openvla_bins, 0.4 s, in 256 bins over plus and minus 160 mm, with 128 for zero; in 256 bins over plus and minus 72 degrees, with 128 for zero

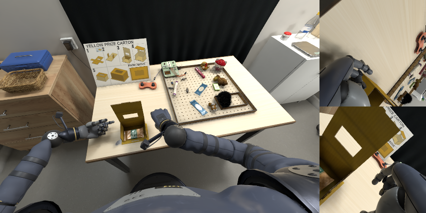R -14 79 605, -3 34 94, -42 -86 30, 38, tips 15 10 125, 15 83 126, 6 43 74, -10 40 66, -22 39 59. L -263 78 623, 94 -34 9, 1 -22 -97, 53, tips 15 -1 124, 15 -93 126, 7 -44 74, -10 -40 66, -21 -39 59. Head -7 54. Camera 1391, 0 -58 -81

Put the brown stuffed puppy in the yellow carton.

190 82 159 129 119 90 101 128 128 128 128 128 128 128 128 128 128 128 128 128 128 128 128 128 128 128 128 128 140 128 128 128 128 128 128 128 128 128 128 128 128 128 128 128 128 128
